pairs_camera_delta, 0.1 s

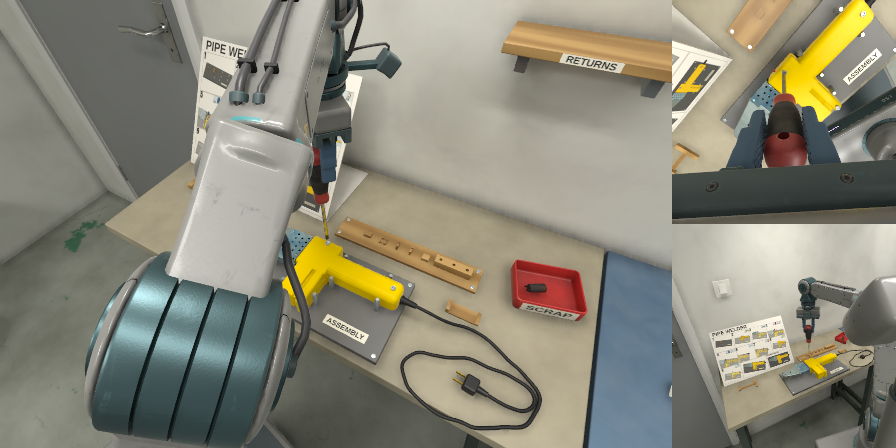R -17 -87 537, 2 67 74, 29 70 -65, 31. Camera 567, -3 -67 -74

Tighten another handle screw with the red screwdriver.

position x=+0 y=+0 z=+0 rotation rx=-0.2 ry=-0.3 rz=-0.5 grip=-9
